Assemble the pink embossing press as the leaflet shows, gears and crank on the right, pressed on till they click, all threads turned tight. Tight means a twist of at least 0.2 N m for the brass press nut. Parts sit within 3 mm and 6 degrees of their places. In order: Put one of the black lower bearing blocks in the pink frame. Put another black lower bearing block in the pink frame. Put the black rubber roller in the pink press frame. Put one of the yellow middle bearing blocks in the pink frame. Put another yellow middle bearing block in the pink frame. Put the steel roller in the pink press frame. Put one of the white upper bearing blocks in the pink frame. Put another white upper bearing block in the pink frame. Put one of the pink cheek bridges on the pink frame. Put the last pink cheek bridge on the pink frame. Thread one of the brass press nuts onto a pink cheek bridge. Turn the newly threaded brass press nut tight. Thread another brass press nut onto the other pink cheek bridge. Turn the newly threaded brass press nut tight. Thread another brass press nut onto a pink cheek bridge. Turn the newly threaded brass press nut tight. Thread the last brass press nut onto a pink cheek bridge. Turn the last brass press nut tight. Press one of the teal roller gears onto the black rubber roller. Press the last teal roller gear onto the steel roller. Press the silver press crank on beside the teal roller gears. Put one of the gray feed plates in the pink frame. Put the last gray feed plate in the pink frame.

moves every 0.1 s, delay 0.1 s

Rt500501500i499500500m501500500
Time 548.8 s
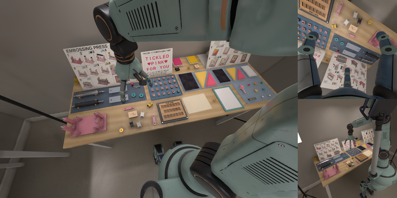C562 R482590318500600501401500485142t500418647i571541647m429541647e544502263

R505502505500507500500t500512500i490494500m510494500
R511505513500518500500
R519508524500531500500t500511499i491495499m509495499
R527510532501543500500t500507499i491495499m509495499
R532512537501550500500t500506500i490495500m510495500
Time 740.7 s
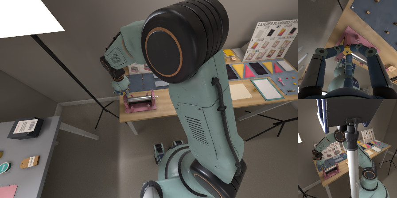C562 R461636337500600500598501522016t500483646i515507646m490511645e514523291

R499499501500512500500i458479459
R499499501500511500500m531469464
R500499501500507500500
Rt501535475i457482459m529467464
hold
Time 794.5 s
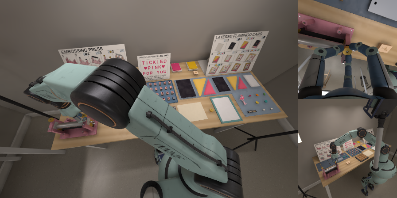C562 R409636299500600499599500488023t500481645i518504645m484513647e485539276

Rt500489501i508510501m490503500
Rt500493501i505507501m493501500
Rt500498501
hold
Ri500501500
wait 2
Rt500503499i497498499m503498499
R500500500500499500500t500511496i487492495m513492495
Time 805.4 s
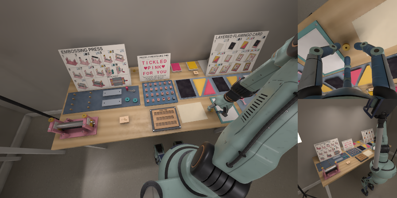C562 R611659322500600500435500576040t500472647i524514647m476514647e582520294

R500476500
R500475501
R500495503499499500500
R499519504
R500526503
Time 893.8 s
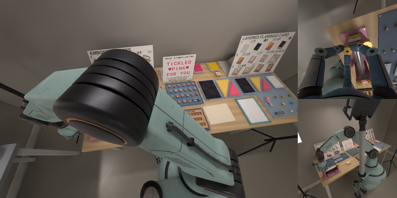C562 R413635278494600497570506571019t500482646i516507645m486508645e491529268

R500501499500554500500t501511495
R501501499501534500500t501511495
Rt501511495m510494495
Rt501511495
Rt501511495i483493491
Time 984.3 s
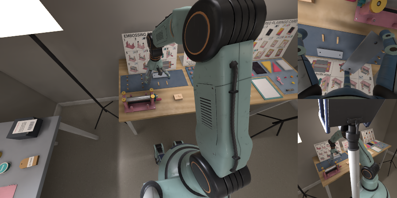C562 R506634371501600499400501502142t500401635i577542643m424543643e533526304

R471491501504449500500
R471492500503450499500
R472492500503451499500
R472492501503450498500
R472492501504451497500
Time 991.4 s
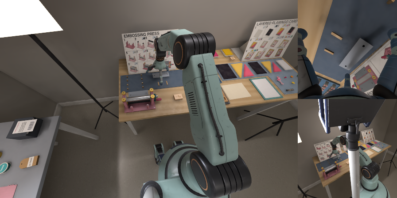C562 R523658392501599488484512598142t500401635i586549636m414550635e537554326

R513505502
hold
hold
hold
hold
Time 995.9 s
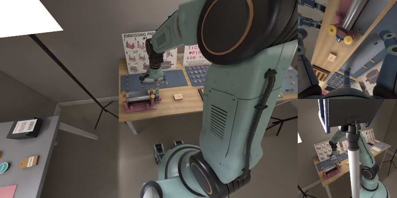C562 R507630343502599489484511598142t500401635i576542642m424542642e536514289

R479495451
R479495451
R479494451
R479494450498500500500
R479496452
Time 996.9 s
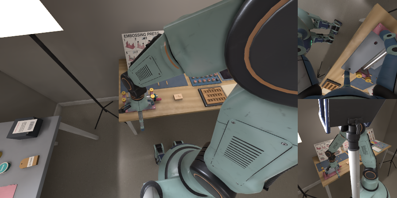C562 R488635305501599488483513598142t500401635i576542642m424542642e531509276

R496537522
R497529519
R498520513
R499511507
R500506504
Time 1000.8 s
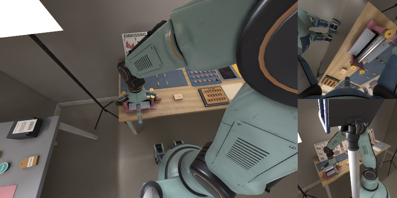C562 R487619309501599490484510598142t500391627i596555629m405555629e539504268

R499466501
R500477500
R500489500
hold
R499500501
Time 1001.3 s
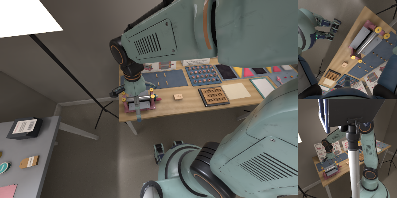C562 R487606309501599489484511598142t500391627i596555629m405555629e543503264

hold
R500500500
hold
hold
hold
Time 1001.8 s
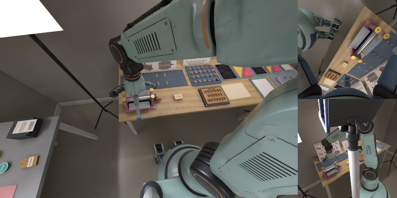C562 R487606309501599489484511598142t500391627i596555629m405555629e543503265

hold
hold
hold
hold
hold
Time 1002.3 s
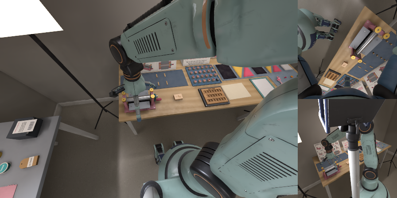C562 R487606309501599489484511598142t500391627i596555629m405555629e543503265

done
